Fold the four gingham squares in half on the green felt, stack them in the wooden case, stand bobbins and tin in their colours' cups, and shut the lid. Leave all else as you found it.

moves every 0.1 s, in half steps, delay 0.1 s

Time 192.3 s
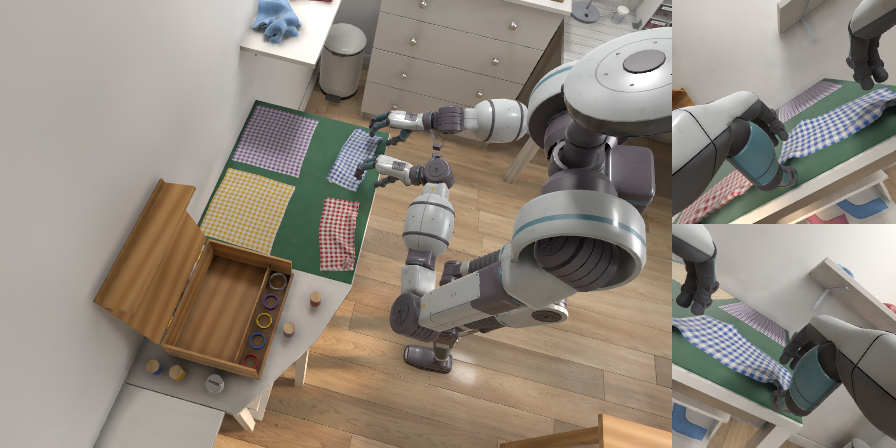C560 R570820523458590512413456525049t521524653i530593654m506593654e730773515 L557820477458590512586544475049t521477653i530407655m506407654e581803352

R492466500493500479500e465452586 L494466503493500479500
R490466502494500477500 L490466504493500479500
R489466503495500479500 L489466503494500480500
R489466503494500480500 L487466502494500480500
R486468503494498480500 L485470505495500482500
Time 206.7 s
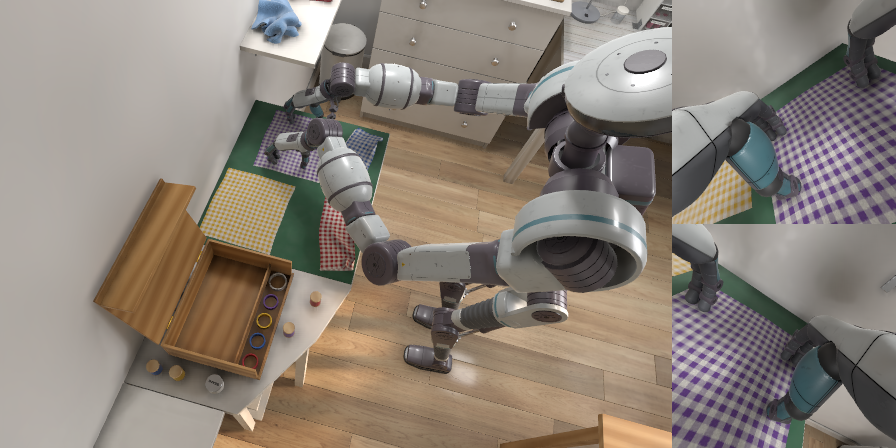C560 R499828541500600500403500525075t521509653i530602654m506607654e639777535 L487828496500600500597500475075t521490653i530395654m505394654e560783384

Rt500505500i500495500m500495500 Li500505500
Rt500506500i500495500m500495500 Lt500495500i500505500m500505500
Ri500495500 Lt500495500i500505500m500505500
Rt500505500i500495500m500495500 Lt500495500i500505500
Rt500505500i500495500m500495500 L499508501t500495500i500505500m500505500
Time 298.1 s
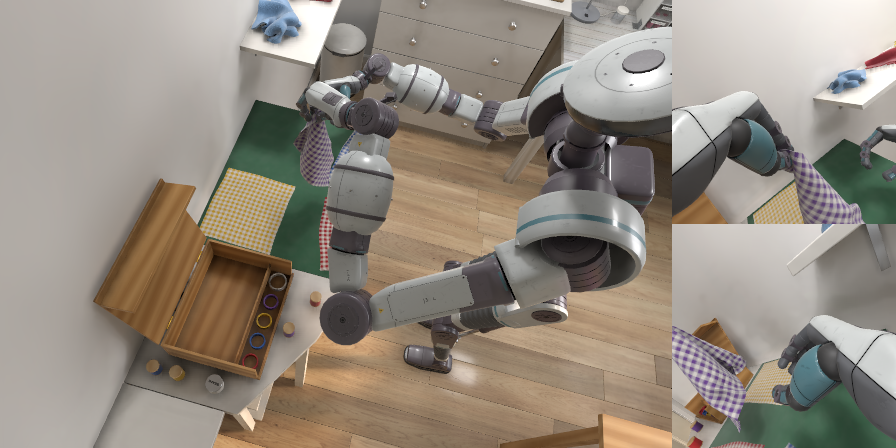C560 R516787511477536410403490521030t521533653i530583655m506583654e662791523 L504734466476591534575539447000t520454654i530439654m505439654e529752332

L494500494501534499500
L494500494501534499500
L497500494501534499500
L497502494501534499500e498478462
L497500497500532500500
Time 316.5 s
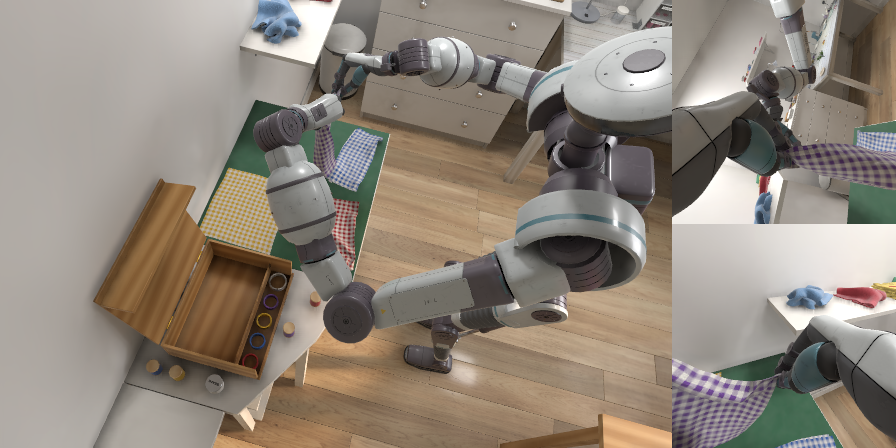C560 R525756511457588478437488577000t520552654i530567656m505561654e660761552 L511737471499569572413535466000t518453654i530440654m505438655e531758340

R506484520517480497500 L509512505510510513500
R507490518517482497500 L507514504510510513500
R506494517518482495500 L506514506512512514500
R506498517518482495500 L506516506512512514500
R505498515518482495500 L506516506510512513500e507508501
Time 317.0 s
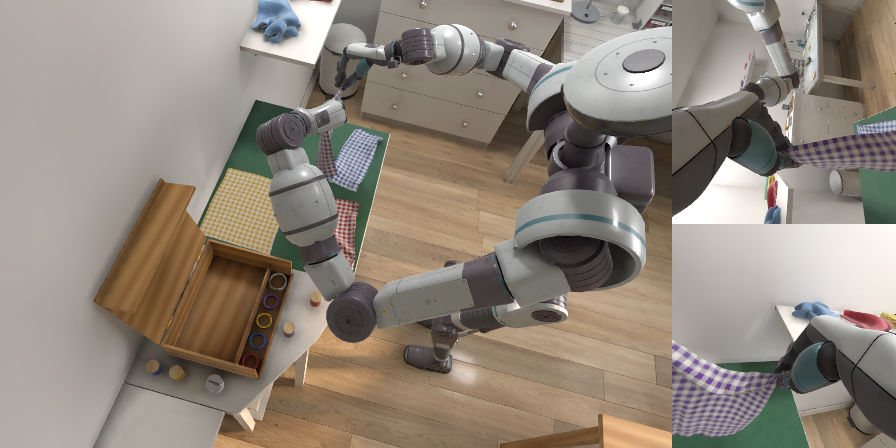C560 R527753517463592486425479562000t520552654i530567656m505561654e664751557 L513740473498561579406526478000t518453654i530440654m505438655e534761341

R505500515518482495500 L506522506510510513500e507510498
R503498514518480495500 L506524506512510514500
R502502513517480497500 L506530506512510514500
R502500513517482497500 L506528506512510514500
R502502513518482495500 L506530506510510513500
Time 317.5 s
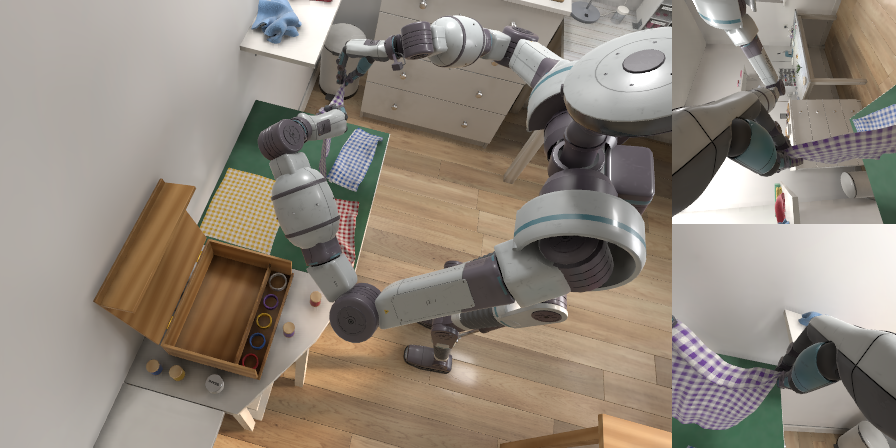C560 R528753521468595496415473545000t520552654i530567656m505561654e668743561 L514745475499553585402517489000t518453654i530440654m505438655e536765342

R500502511518482495500 L504534504510512513500
R500502511517484497500 L503532506509510511500
R500504508514486497500 L503528506507508510500
R500504506511488497500 L503522503506506508500
R500502503507492498500 L501516501504504507500
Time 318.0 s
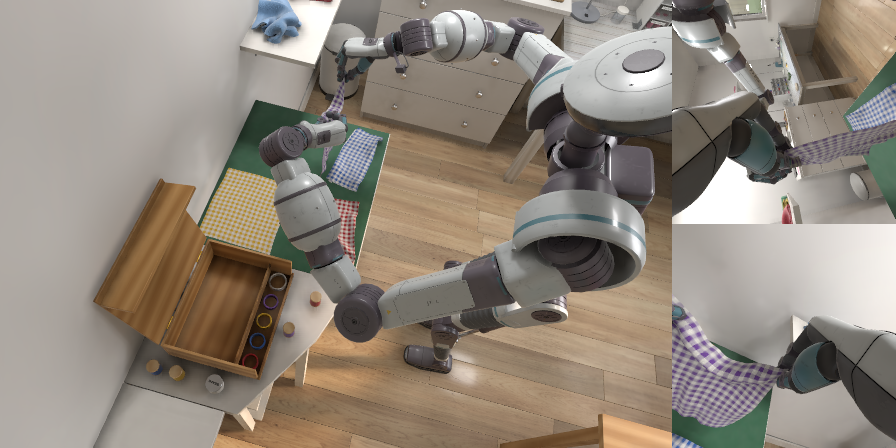C560 R528754524471596506409471528000t520552654i530567656m505561654e669739563 L515753476502545589400507498000t518453654i530440654m505438655e539769343

R501500501504494499500 L501510501503504506500
L501506501
R500500500
hold
hold
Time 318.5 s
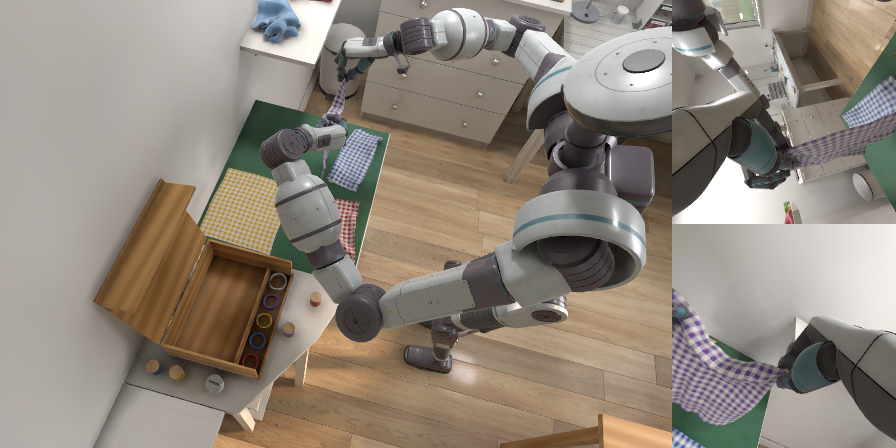C560 R528754524472596507407471524000t520553654i530567656m505561654e670738563 L516755476502544590400504500000t518453654i530440654m505438655e540770343

hold
R500500500
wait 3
R501502501501500501500 L500502500
R501504504 L500504503
R503506506501500501500 L502508507
R504508510500500503500 L503512508
R506512511501500504500 L503518511
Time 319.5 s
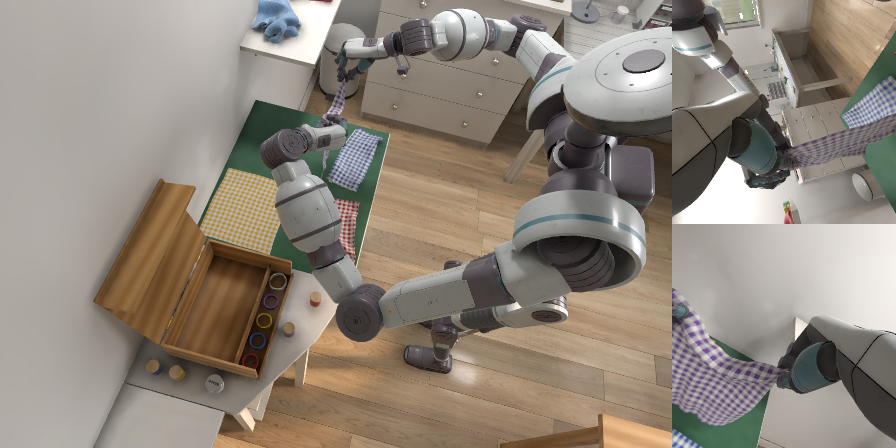C560 R529755525471595508408470524000t520553654i530567656m505561654e672737563 L516756477502544590400504500000t518453654i530440654m505438655e540770344

R507514513502500507500 L503520511
R507516513502500507500 L502522513
R506516514502500507500 L502522513
R504516513503500506500e523484502 L502524513
R504518510503500506500e523486502 L500524511
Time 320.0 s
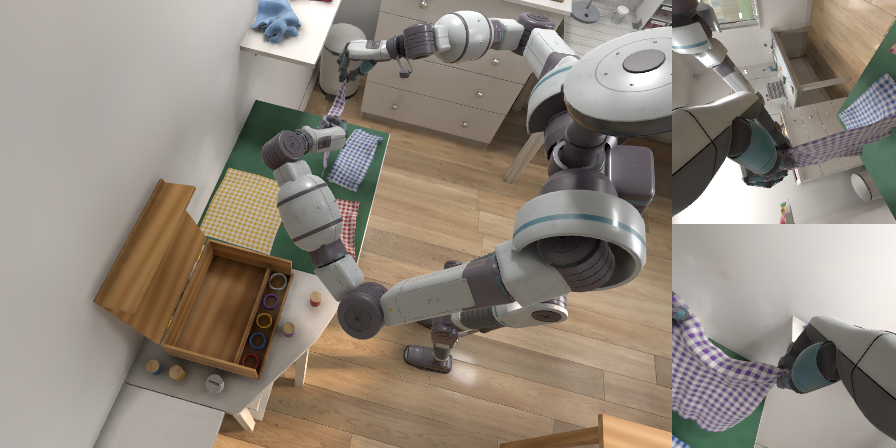C560 R530758529466594509409465524000t520552654i530567656m505561654e678734564 L516761480502544590400504500000t518453654i530440654m505438655e542772346

R504518507500498506500e520492500 L499524510500498500500
R504520507500498506500e521500498 L499524507
R503518508502500507500e520502497 L497522506500500506500
R502518507503500508500e517506494 L497522506503502511500
R500518506502500510500e514512491 L497524506503504514500
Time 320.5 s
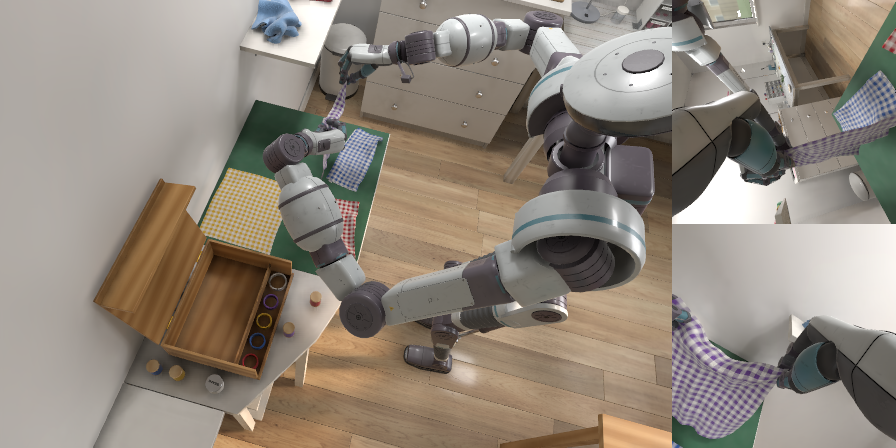C560 R531763531461591510411460523000t520552654i530567656m505561654e683734563 L516767482501544590400502500000t518453654i530440654m505438655e543774347

R499522504502500510500e514518491 L496528504502504513500
R496518504503500511500e513520490 L493520504502504513500
R494518506504500510500 L493518504502502513500
R493516504503500508500 L492516503
R492516503502500507500 L490516502
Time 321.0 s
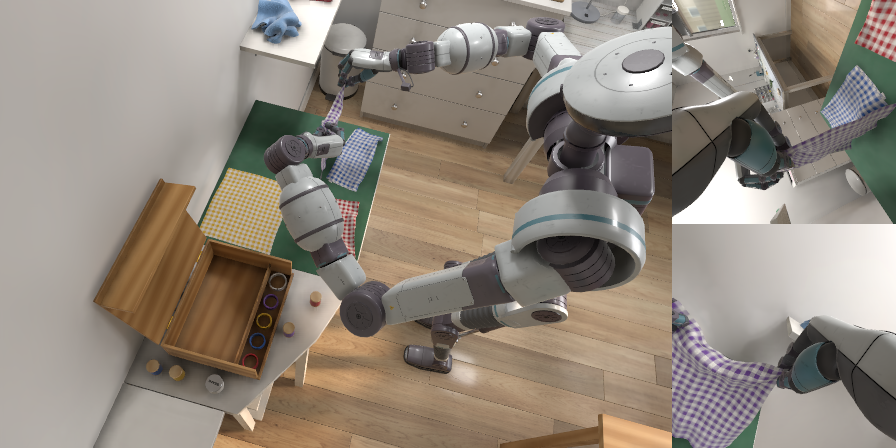C560 R530768532453588512415452521000t520552654i530567656m505561654e686739561 L514772484499542591400491503000t518453654i530440654m505438655e543774347

R489514503503500508500 L486512503
R485512505503500508500 L483508506
R482514505502500510500 L483510506
R480512506502502510500 L480508506e490490507
R480514506503500508500 L482510505
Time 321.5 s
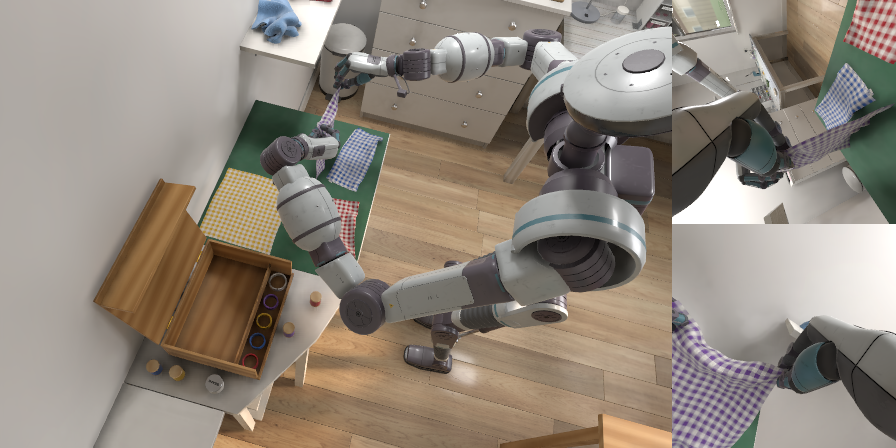C560 R526771533447584514419445521000t520552654i530567656m505561654e686748557 L511776485499542591400491503000t518453654i530440654m505438655e542773349

R480512506503500508500 L482510505500500503500
R480514506502500507500 L483514506500502506500
R483516503502500507500 L483512506499502510500
R483516506502500507500 L483514506499502513500
R483520506502500507500 L482514505500502514500
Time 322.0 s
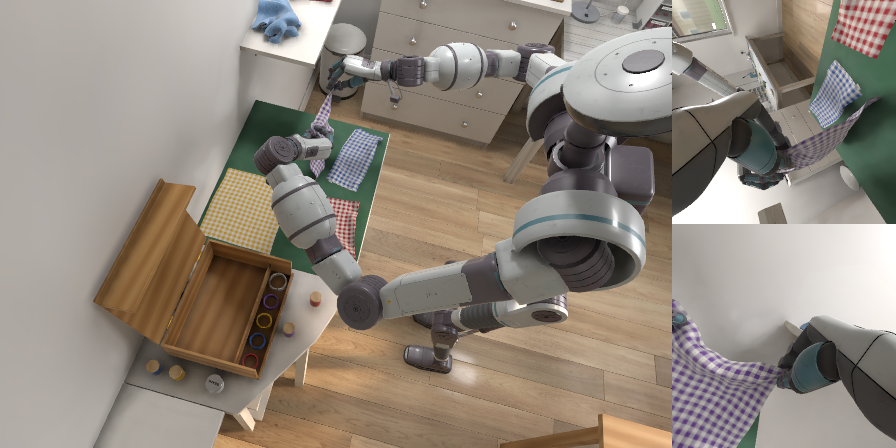C560 R521774534442580515422440520000t520552654i530567656m505561654e684756552 L506779486498542591401486504000t518453654i530440654m505438655e541772351

R483518506502500507500 L482516505499502513500
R482520505502500507500 L482516505499502513500
R480520506502500507500 L482518505499502513500
R482520505502500507500 L483520503499502513500
R483518506 L485518505500502514500
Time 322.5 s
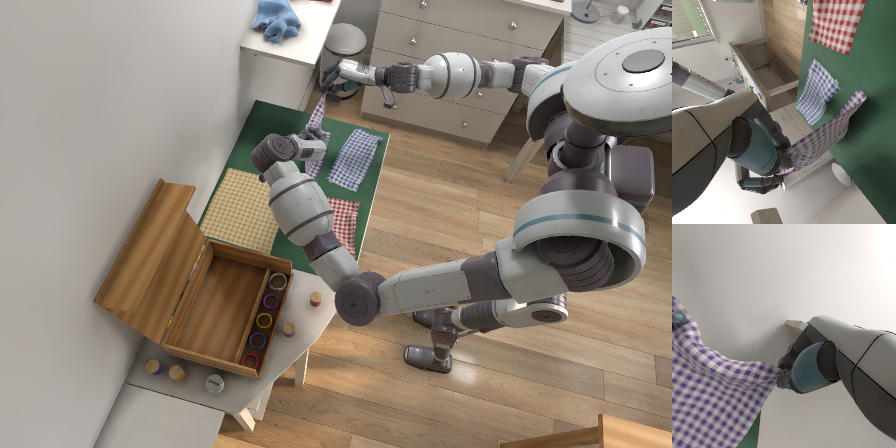C560 R516779536437576516426435519000t520552654i530567656m505561654e682765547 L501783487495542591403475507000t518453654i530440654m505438655e539770353

R483520506503500506500 L483516506499502516500
R483520506502500507500e490526479 L483516506499502513500
R483522503 L482516505499502510500
R483518506500502503500 L483518503499500507500
R483520503 L485520505
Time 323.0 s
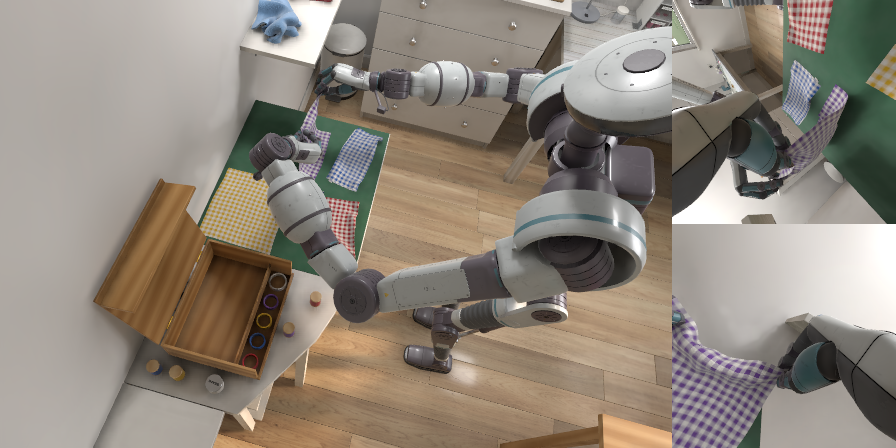C560 R511784537434573517429432518000t520552654i530567656m505561654e679771543 L497787488493542591407465509000t518453654i530441654m505438655e539768354

R482520505501500501500 L485518505
R482518505 L483516506500500500500
R483518506 L485518505
R483516506 L485520505
R485518505 L483518503
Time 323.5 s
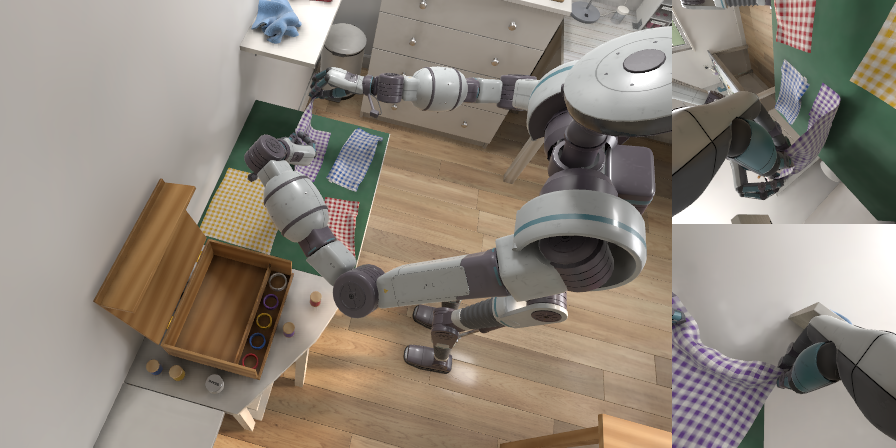C560 R507789538434573517429431518000t520552654i530567656m505561654e675775540 L493792490493542590407464509000t518453654i530441654m505438655e539768358

R485520505 L483518503
R485518505 L485516505
R485516505 L487516504
R487512504 L487514504
R492510503 L490512502
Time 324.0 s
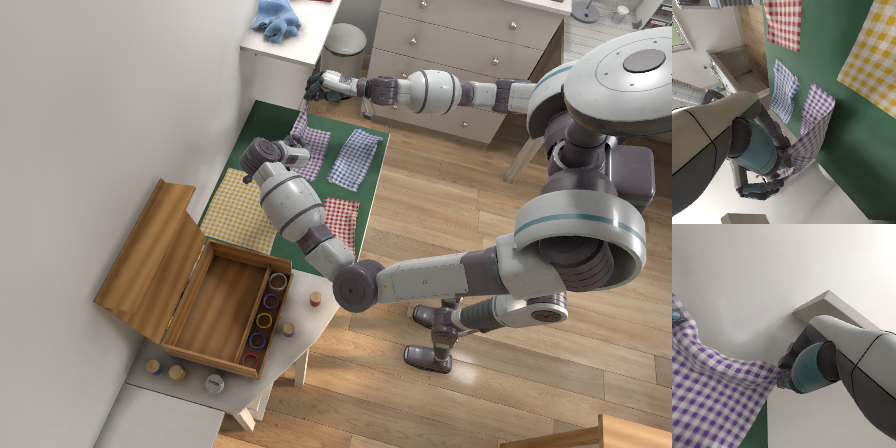C560 R503793539434573517429431518000t520552654i530567656m505561654e672777538 L489796490493542590407464509000t518453654i530441654m505438655e538767361

R494508503 L492508500
R496506501 L494504500
hold
hold
hold
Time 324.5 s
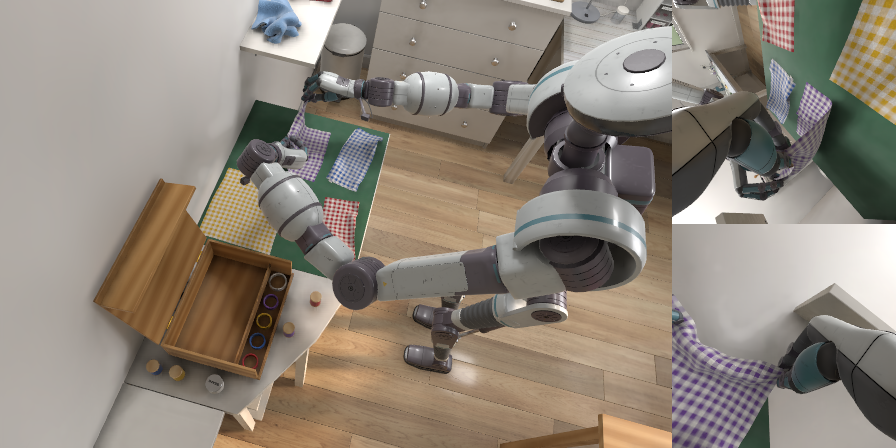C560 R501795540434573517429431518000t520552654i530567656m505561654e671778537 L487798491492542590407464509000t518453654i530441654m505438655e538767362

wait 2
R497502500 L497504500
R493506502 L494506503
R490512502 L492510503
R487514504499500499500 L489512503
R486518503 L489518503
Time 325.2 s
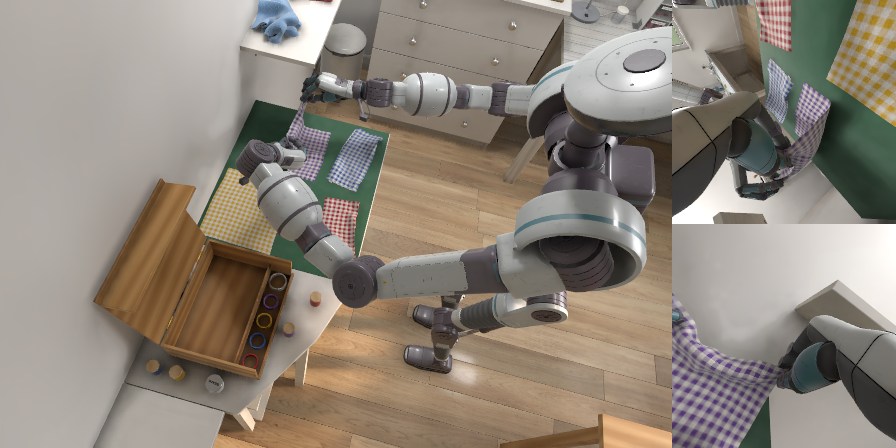C560 R500797540434573517429432518000t520552654i530567656m505561654e669779536 L486800491492542590407464509000t518453654i530441654m505438655e538767363

R487520502 L489520503
R492526500 L493522502
R497522500 L496522499
R504520499 L506520497
R514520494 L514520494e504510487
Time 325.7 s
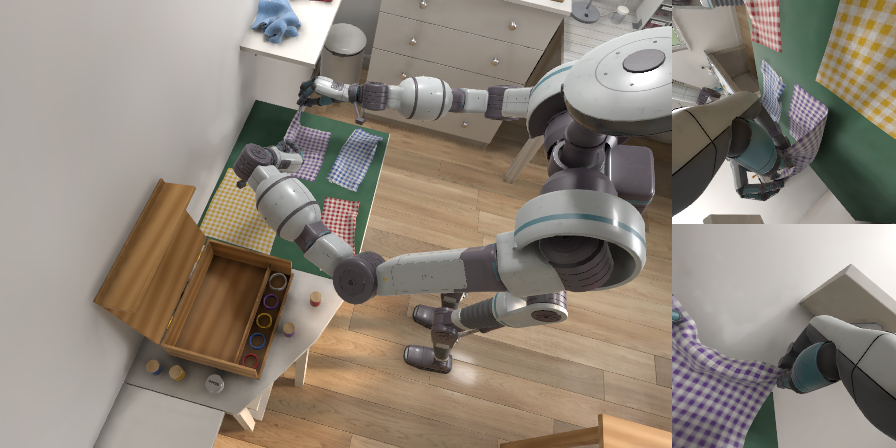C560 R498802540434573517429432518000t520552654i530567656m505561654e668782534 L485805491492542590407464509000t518453654i530441654m505438655e539767365

R521520493500502500500 L522520491
R525518491 L524518490500502500500
R527518490 L521516493500502503500
R524516492 L517512494500504506500
R521518493500500497500e520494505 L514510497499504507500
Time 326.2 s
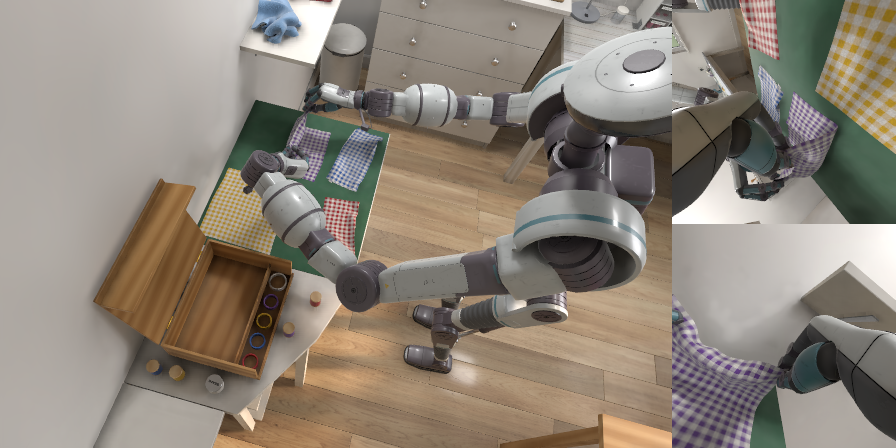C560 R504807538434573517429432519000t520552654i530567656m505561654e674785530 L490809489493542590408462510000t518453654i530441654m505438655e541771360

R520518494499500496500e516490510 L513510496497504509500
R518516495499500496500e516492507 L511510497497502509500
R518516495499500496500e516496501 L511510494497502509500
R517514494499500496500e514496503 L513508496497504509500
R518516493499500496500e514496503 L511508497499504510500
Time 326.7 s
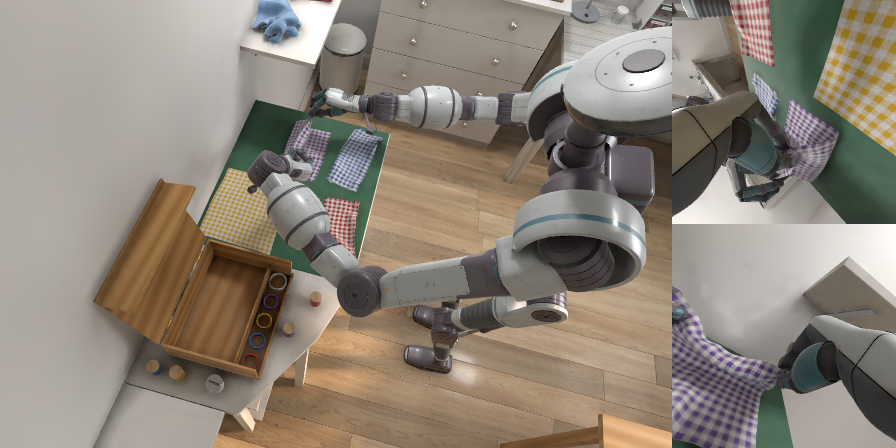C560 R509811537437576517427435520000t520552654i530567656m505561654e678784531 L493812488492543590411456513000t518453654i530441654m505438655e542772357

R518518493499498496500e514498500 L510508498499504510500
R517516494499498496500e514498500 L511508497497504509500
R515514495499500496500e513496501 L511506497497504509500
R515516495e511496503 L513508496497502509500
R517518494499500496500e513496501 L513510496497502509500
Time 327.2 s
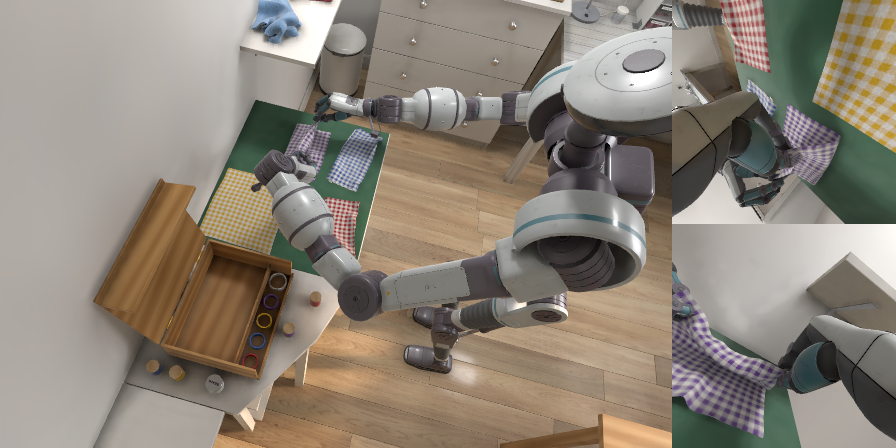C560 R513815535439578516425437520000t520552654i530567656m505561654e681783531 L496814488491544589416449517000t518453654i530441654m505438655e542773355

R517516494500500494500e511496503 L513510496497504509500
R515514495500500494500e511494503 L514510497499504507500
R515518495499500496500e510494504 L515514495
R515518495499500496500 L517514494500500503500
R517518494499500496500 L518518493
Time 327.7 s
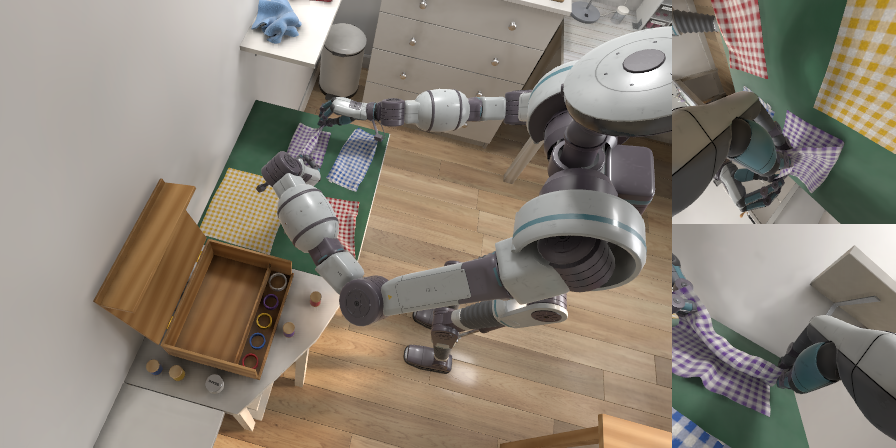C560 R518820534443580515422441520000t520552654i530567656m505561654e684782531 L499817486490545589419445519000t518453654i530441654m505438655e544775352

R514516494499500496500 L520518494
R513514496499500496500 L520516494
R510512496 L517516494
R508510497500500497500 L514514494
R506508497500500497500 L511510497
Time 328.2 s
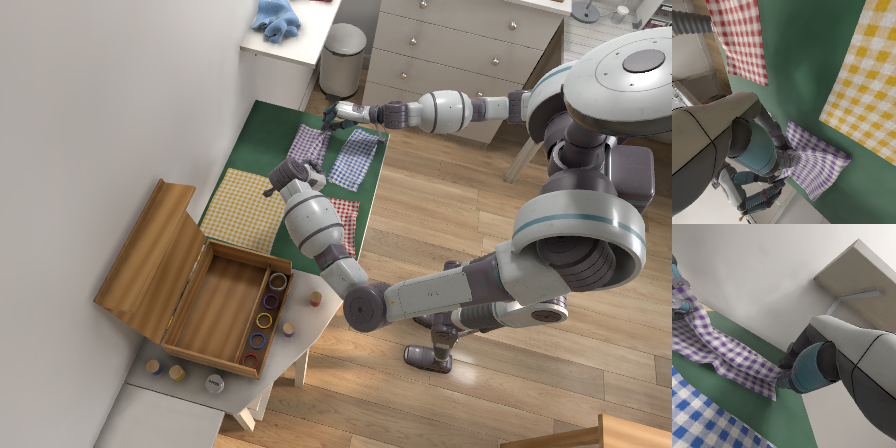C560 R521823533445582514420443521000t520552654i530567656m505561654e686781531 L504821485490545589419445519000t518453654i530441654m505438655e546778349

R504506499 L507506498
hold
hold
hold
R500496500 L499496501
R499492501 L496490501
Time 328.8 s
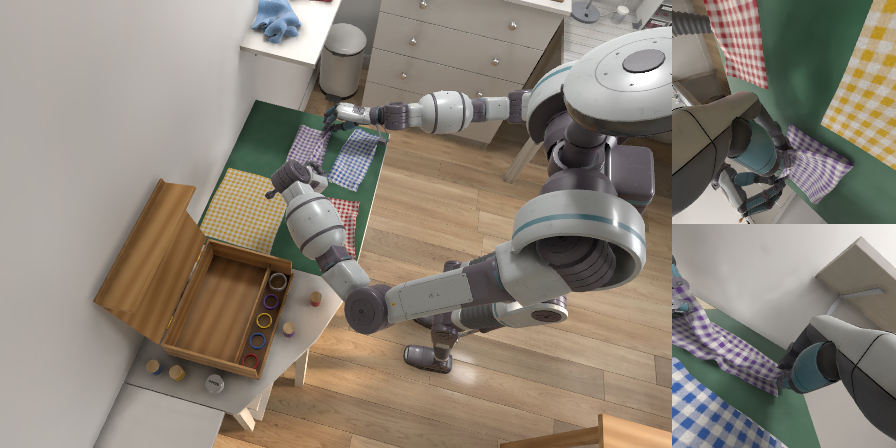C560 R522824532446583514420444521000t520552654i530567656m505561654e686781532 L505821485490545589419445519000t518453654i530441654m505438655e547778349

R497484503 L493482502
R496480501500500503500 L492476503
R494474503501500504500 L489470503
R492470503501500504500 L486466506
R487464504501500504500 L483464506
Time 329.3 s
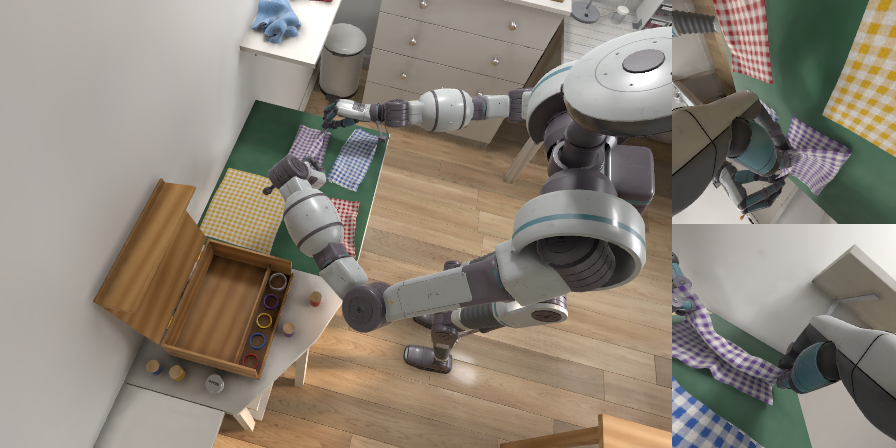C560 R520818533444581515421442521000t520552654i530567656m505561654e686780533 L502815485490545589419445519000t518453654i530441654m505438655e544776350

R486466503500500506500 L482466505
R485468505500500506500 L480470506501500499500
R483468506501500504500 L482476505501498496500
R482470507501500504500 L482480505501498493500
R482474507501498504500 L480482506501496490500
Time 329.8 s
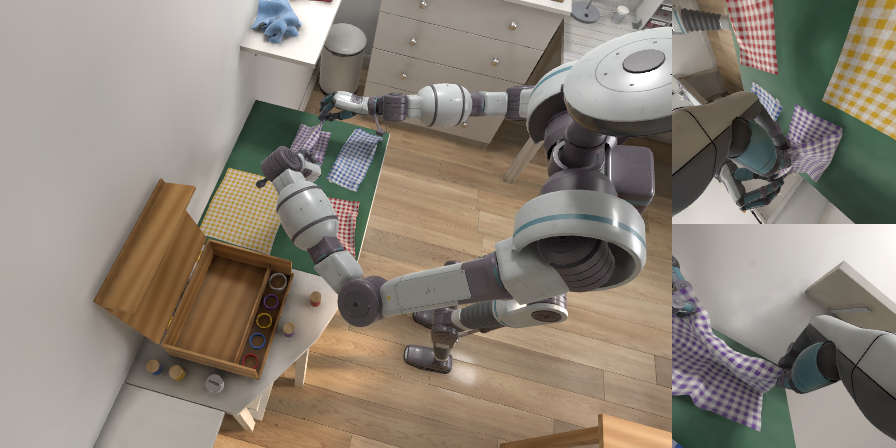C560 R516810534441579516424439520000t520552654i530567656m505561654e683779534 L498808487491545589417447518000t518453654i530441654m505438655e542772353

R480474506502498507500 L480484506503496489500
R476472508 L480486506504496487500
R475476506501502504500 L480488506503496489500
R472476509501502504500 L480488506503496489500
R471480510500500506500e473500505 L477488506503494489500
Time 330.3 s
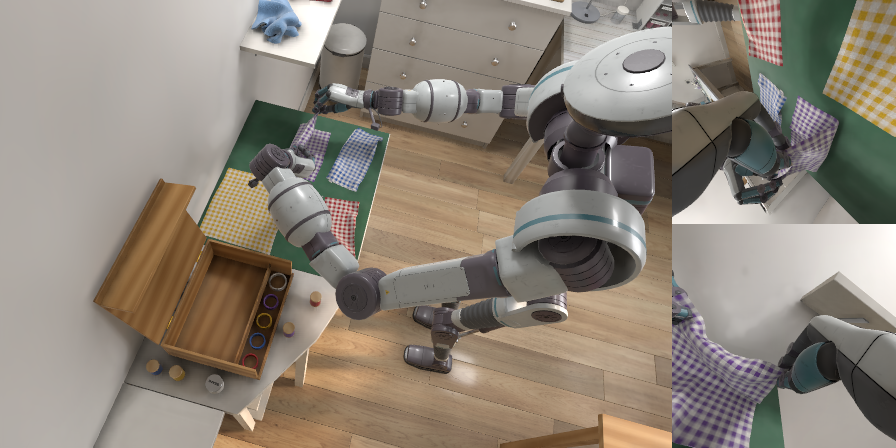C560 R510803536437576516426435519000t520552654i530567656m505561654e678780535 L493804488492543590412455514000t518453654i530441654m505438655e540770357

R468480511500500506500 L477492506503494489500
R466484512501500504500 L476494508503496489500
R466492509501500504500 L473496508504496490500
R465494511 L470498508501496493500e488482521
R463500509 L469502509501498496500
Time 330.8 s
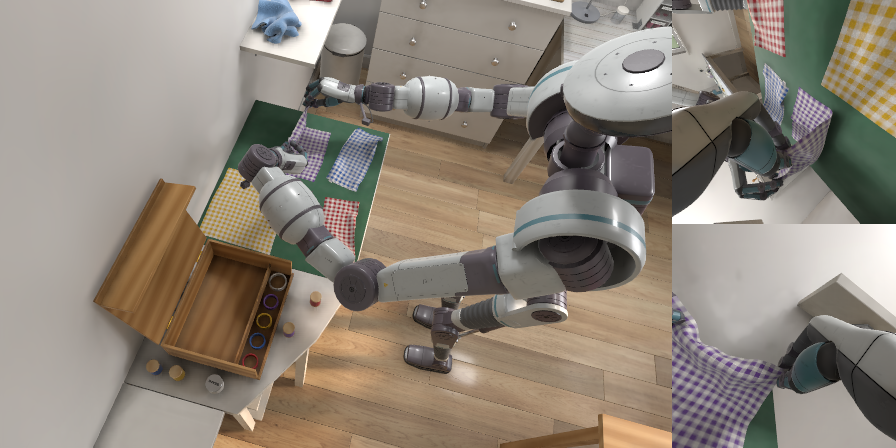C560 R501800539435574517429432519000t520552654i530567656m505561654e670781535 L486803490493542590407464509000t518453654i530441654m505438655e539768362

R461498512 L468502511e494484533
R465504511 L476504508e516510544
R479502507 L489502503e520518534
R493500502 L499502501499498501500e513514515
hold
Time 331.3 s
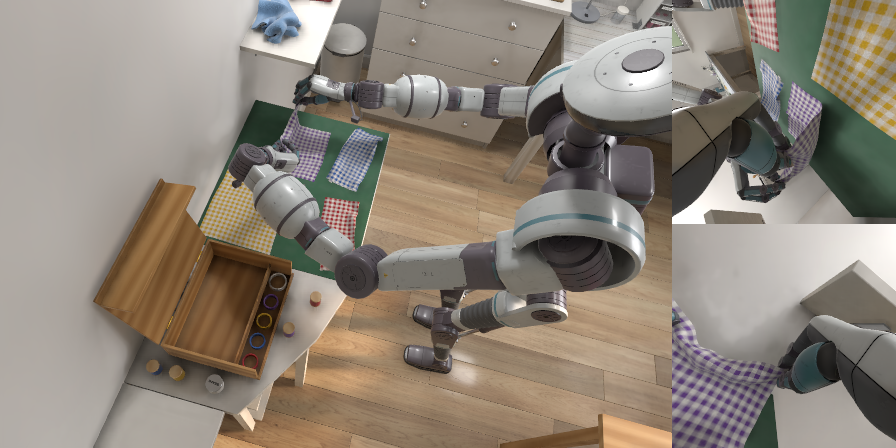C560 R494801541435574517429432519000t520552654i530567656m505561654e664781535 L481804492493542591407464509000t518453654i530441654m505438655e540768370

hold
hold
R499502501
hold
hold
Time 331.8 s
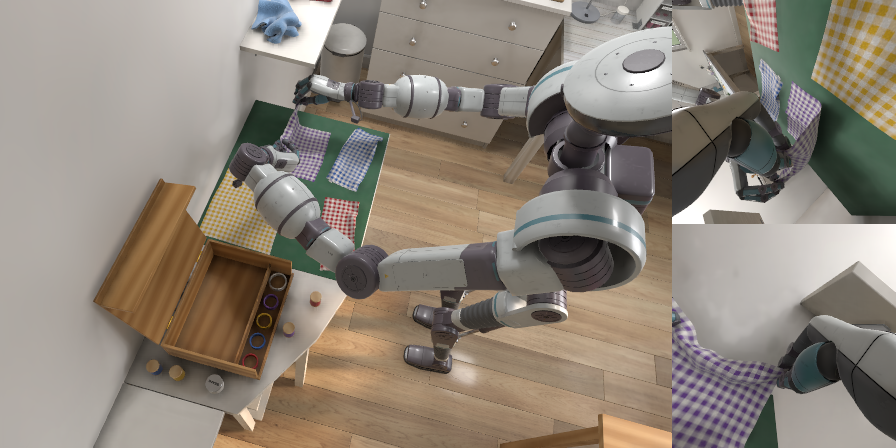C560 R494800541434574517429432519000t520552654i530567656m505561654e664781535 L481804492492542590407464509000t518453654i530441654m505438655e540768370

hold
R497500500 L497502500
R496504501 L494504500500498497500
R492508503 L493508502501494496500
R487510504 L490510502501490496500
R485510505 L489514503503488494500
R486512503501500501500 L486516503504486493500
